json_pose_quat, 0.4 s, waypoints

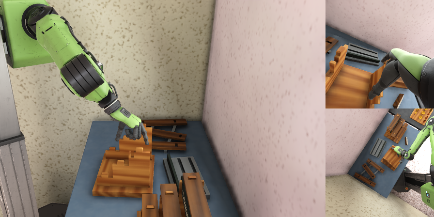R 251 -393 202, 2 -5 -100, 58 -81 6, 72, tips 15 -12 123, 15 106 123, 6 43 74, -10 40 66. Base. Camera -279 -1179 800, 59 68 -44, 77 -64 4
{"arm": {"position": [0.251, -0.393, 0.202], "rotation": [0.029, 0.952, 0.306, 0.002], "gripper": 0.072, "thumb": [0.015, -0.012, 0.123], "index": [0.015, 0.106, 0.123], "middle": [0.006, 0.043, 0.074], "ring": [-0.010, 0.040, 0.066]}, "base": [0.000, 0.000, 0.000]}

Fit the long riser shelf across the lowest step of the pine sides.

{"arm": {"rotation": [0.028, 0.952, 0.305, 0.002], "gripper": 0.079, "index": [0.022, 0.106, 0.124], "middle": [0.005, 0.065, 0.117]}}
